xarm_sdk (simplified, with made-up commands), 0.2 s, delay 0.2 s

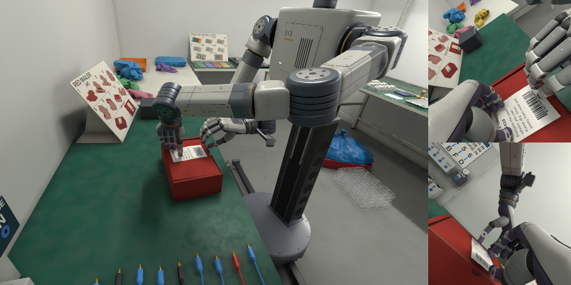R 458 3 108, 69 -28 -66, 68 -4 73, 20, tips 15 29 124, 21 64 125, 4 64 125, -12 65 121, -28 67 109. L 555 -19 93, -8 11 -99, 18 98 10, 36, tips 15 -21 124, 21 -72 125, 4 -71 125, -13 -73 122, -27 -75 109. Base. Camera 773 556 496, -45 -73 -52, -87 49 6
right.set_servo_cartesian([458.1, 2.7, 108.0, 132.2, 9.6, 76.5])
right.set_gripper_position(175)
right.move_thumb(15.1, 29.2, 124.2)
right.move_index(20.7, 64.2, 124.9)
right.move_middle(3.8, 63.8, 125.2)
right.move_ring(-12.2, 65.0, 121.1)
right.move_little(-28.0, 67.1, 108.7)
left.set_servo_cartesian([554.5, -19.5, 92.7, 174.4, -5.6, 170.4])
left.set_gripper_position(315)
left.move_thumb(15.1, -21.2, 124.2)
left.move_index(21.0, -72.2, 125.4)
left.move_middle(4.2, -71.4, 124.9)
left.move_ring(-12.7, -73.2, 121.8)
left.move_little(-27.5, -75.2, 109.0)
base.move(0.0, 0.0, 0.0)

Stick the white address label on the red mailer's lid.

right.set_servo_cartesian([453.8, -24.9, 111.3, 134.4, 8.5, 75.4])
right.set_gripper_position(174)
right.move_thumb(14.8, 29.8, 124.1)
right.move_index(20.6, 64.1, 124.9)
right.move_middle(3.8, 64.0, 125.3)
right.move_little(-28.3, 66.4, 108.7)
left.set_servo_cartesian([554.6, -19.4, 86.9, 173.9, -6.0, 170.4])
left.set_gripper_position(382)
left.move_thumb(15.3, -21.9, 124.4)
left.move_index(21.0, -71.5, 125.6)
left.move_middle(3.1, -86.6, 129.0)
left.move_ring(-12.8, -73.3, 121.9)
left.move_little(-27.5, -75.1, 109.0)
base.move(0.1, 0.1, 0.0)
